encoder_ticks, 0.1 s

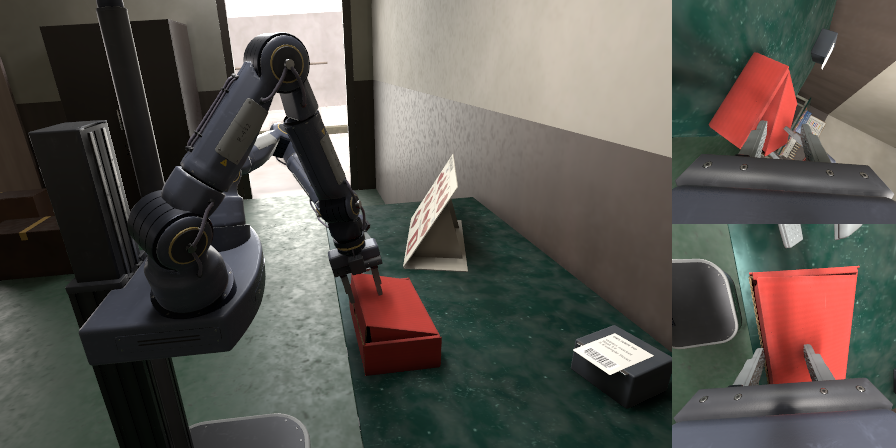R joints -39 51 -20 117 -36 13 -30, 414 -55 111, 21 0 -98, 98 0 21, 56. L joints 58 70 46 117 40 10 -39, 446 77 131, 37 -84 -39, 43 -21 88, 48. Torso joints 573. Base. Camera 301 -892 622, 6 93 -37, 99 -9 -6
1604,2632,1821,3383,1634,2197,1704,56,2708,2842,2566,3377,2501,2167,1604,48,573,0,0,2048

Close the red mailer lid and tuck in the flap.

1590,2656,1806,3394,1633,2168,1718,55,2740,2756,2533,3376,2489,2269,1632,48,573,0,0,2048
